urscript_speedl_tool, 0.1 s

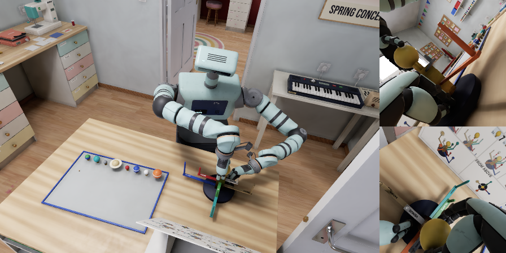R 186 737 571, 22 82 54, -31 58 -76, 47, tips 12 7 104, 20 66 105, 5 66 106. L 235 861 599, -49 83 -25, 75 55 37, 0, tips 13 -41 100, 22 -41 105, 4 -40 103. Base. Camera 888, 4 67 74, 100 -7 0

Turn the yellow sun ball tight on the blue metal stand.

speedl(in_tool([-0.001, 0.003, 0.002, -0.01, 0.46, 0.66]), a=5) # right
rq_move(155) # right
set_thumb([-0.002, 0.031, 0.000]) # right
set_index([0.000, 0.000, 0.000]) # right
set_middle([0.000, 0.000, 0.000]) # right
speedl(in_tool([0.000, 0.000, 0.000, 0.00, 0.00, 0.00]), a=5) # left
rq_move(255) # left
set_thumb([0.000, 0.000, 0.000]) # left
set_index([0.000, 0.000, 0.000]) # left
set_middle([0.000, 0.000, 0.000]) # left
set_base([0.000, 0.000, 0.00])
